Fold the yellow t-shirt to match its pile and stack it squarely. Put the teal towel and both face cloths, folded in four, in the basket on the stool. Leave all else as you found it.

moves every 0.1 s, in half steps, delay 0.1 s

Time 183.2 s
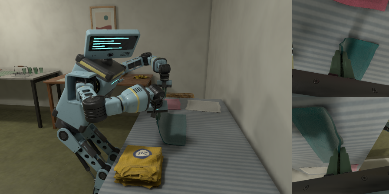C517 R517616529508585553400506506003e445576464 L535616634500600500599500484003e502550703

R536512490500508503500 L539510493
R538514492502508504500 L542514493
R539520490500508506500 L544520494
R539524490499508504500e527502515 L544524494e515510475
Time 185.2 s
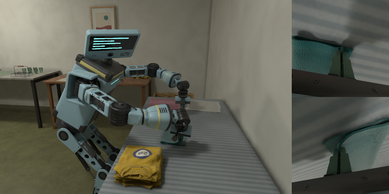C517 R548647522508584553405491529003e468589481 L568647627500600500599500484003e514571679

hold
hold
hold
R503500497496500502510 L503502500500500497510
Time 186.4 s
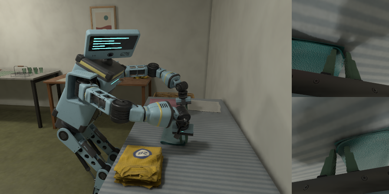C517 R553647518518592535405507529020e469584481 L574648626517599497597483485020e514570681

R519500480481496482500 L524498495498500484500
R516492482484494485500 L520492494498500484500
R514484485485494489503 L515484495497502486503
R511480488485492489500 L514480500497500486500e497480509
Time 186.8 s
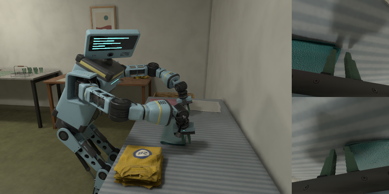C517 R557645514527593524405521524023e468582480 L579646625528596495595472485021e513569682

R508478491487490491505 L513478501498500487503
R497468509487484496500 L500468508501500496500
R490456526487478502505 L485456519500500506500
R484452537487474505500 L478450523500500508500
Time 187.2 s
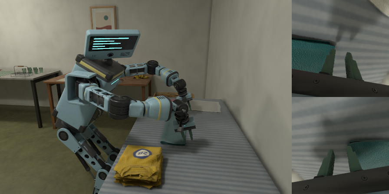C517 R556638515528594518404526510033e468579480 L579639627531595495594468485024e512564685

R483452539486474506506 L478452526502500510503
R483452539486474506500e516464515 L477454525502500510500
R484454537487474505506 L478450523502500510500
R484452537487474505500 L478450523502500510500
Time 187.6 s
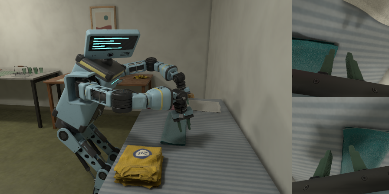C517 R553628524521597513403523488045e471572483 L574628632525597496596475485027e510558691

R483454539486474506505 L480452525502500510504
R484452537486474506500 L478452526502500510500
R486456536487474505500 L479456522500500508500
R491472522 L488472513500500506500
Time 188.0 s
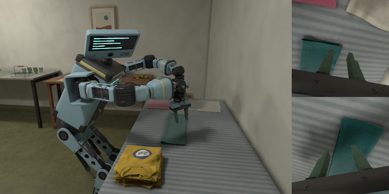C517 R549618532516599507407517467050e475566487 L569618638518598497597481484031e507553696

R497490506499496501500 L496492504
hold
hold
L495488517503500500500
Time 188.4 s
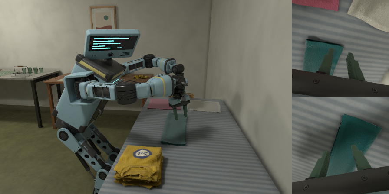C517 R549616532515599506408516465050e475565488 L569616638517598497597483484031e507553696

L490478537504500501503
L489472547504500501500
L487472549506500503500
L488468554506498503500e477480530
